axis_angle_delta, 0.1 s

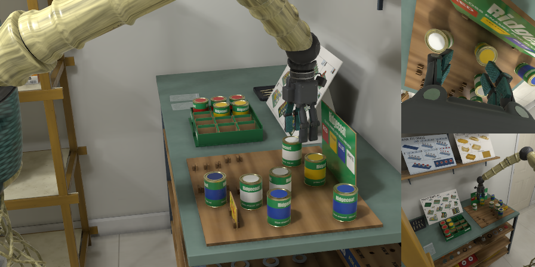R 805 -435 997, 0 1 -100, -33 -94 -1, 71. Base. Camera -255 -1405 1574, 55 74 -37, 79 -61 -5

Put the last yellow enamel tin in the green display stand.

position: -0.8 -3.6 -1.0; rotation: -0.24 0.09 -0.97 2.6
base: 0.0 0.0 0.0
